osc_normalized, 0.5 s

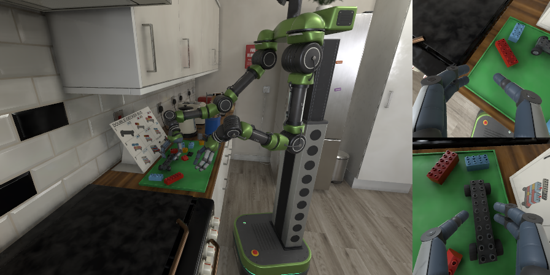R 678 70 967, 30 57 -76, 93 -34 12, 44, tips 0 -31 146, 12 30 146, -12 30 146. L 528 281 1023, 58 22 -78, 24 -97 -9, 42, tips 0 31 145, 12 -29 147, -12 -29 147. Base. Camera 557 1092 1460, -8 -93 -35, -100 9 0

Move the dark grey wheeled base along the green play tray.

[0.001, -0.003, -0.038, 0.000, -0.011, 0.002, 0.32, 0.000, 0.014, 0.000, 0.000, -0.013, 0.000, 0.000, -0.013, 0.000, 0.000, 0.000, 0.000, 0.000, 0.000, 0.000, 0.32, 0.000, 0.000, 0.000, 0.000, 0.000, 0.000, 0.000, 0.000, 0.000, 0.000, 0.000, 0.000]
